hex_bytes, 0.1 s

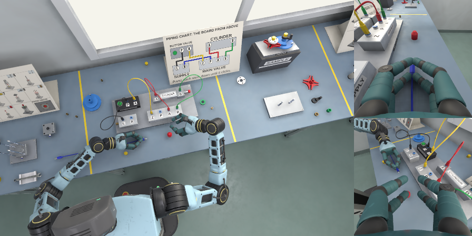R -3 1142 293, -79 59 19, 24 1 97, 18, tips 19 -17 131, 19 17 131, -19 17 131, -19 -17 131. L -197 1274 243, 87 45 20, 22 0 -97, 0, tips 19 5 130, 19 -6 131, -19 -10 132, -19 7 131. Base. Camera 1302, 0 96 28, 100 0 0

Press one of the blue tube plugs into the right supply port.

800800800800800800D7D80080080080080080080080080080080080082D7FF7E9800800800FFA800800800800800800800800800800800800800800800
